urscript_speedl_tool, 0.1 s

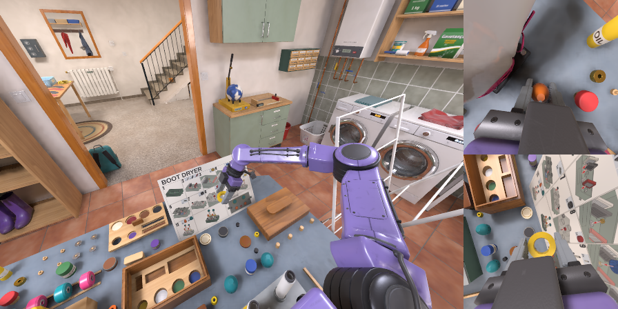R -40 553 451, -39 91 -17, -41 0 91, 54. L -806 723 74, -36 91 21, 49 0 87, 33. Base. Camera 744, 0 59 80, 100 0 0

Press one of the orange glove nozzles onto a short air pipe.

speedl(in_tool([0.000, 0.000, 0.000, 0.00, 0.00, 0.00]), a=5) # right
rq_move(136) # right
speedl(in_tool([-0.004, 0.010, -0.182, -0.12, 0.00, 0.26]), a=5) # left
rq_move(255) # left
set_base([0.000, 0.000, 0.00])
